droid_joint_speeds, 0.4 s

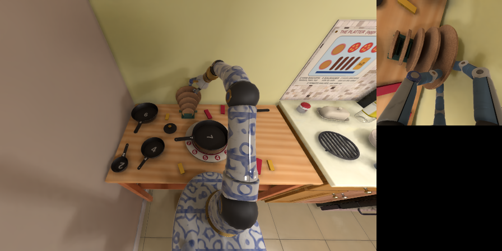R joints 5 47 9 62 28 50 -8, 744 111 184, 38 46 -80, 92 -20 33, 31, tips 0 -1 142, 29 19 147, -29 19 147. Torso joints 569. Base. Head 0 52. Camera 16 151 707, 62 0 -78, 0 -100 0

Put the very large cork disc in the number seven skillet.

[0.00, 0.00, 0.00, 0.00, 0.00, 0.00, 0.00, 0.79, 0.000, 0.000, 0.000, 0.000, -0.017, -0.002, 0.001, -0.016, -0.003, 0.000, 0.000, 0.000, 0.000, 0.00, 0.00]
